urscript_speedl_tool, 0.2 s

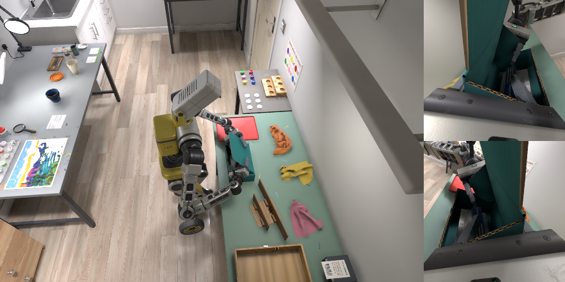R 169 1334 878, 26 18 95, 77 -63 -9, 66. L 162 1333 967, 39 17 -90, -75 64 -20, 76. Base. Camera 1458, -1 79 61, 100 1 0

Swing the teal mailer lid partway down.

speedl(in_tool([0.000, 0.000, 0.000, 0.00, 0.00, 0.00]), a=5) # right
rq_move(125) # right
speedl(in_tool([-0.001, -0.001, -0.108, 0.00, 0.00, 0.00]), a=5) # left
rq_move(67) # left
set_base([0.000, 0.000, 0.00])
